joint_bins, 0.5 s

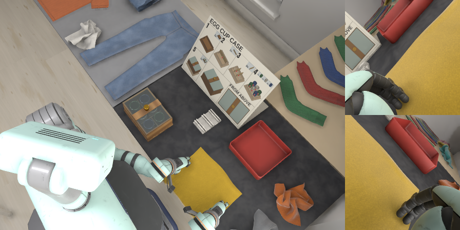R joints 15 48 -58 115 17 -73 93, 352 -189 13, 4 0 -100, 100 5 4, 41, tips 12 13 104, 18 66 105, 4 66 105. L joints 6 9 -51 102 2 -90 86, 340 27 14, 4 0 -100, -100 -5 -4, 41, tips 13 -12 104, 18 -65 105, 3 -66 105. Torso joints 320. Base. Camera 122 -228 1228, 24 36 -90, 82 -57 0

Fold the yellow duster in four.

129 128 128 128 129 128 127 79 129 135 127 128 122 127 128 125 127 128 128 128 126 128 130 128 95 128 127 128 128 129 128 128 130 128 128 128 128 128
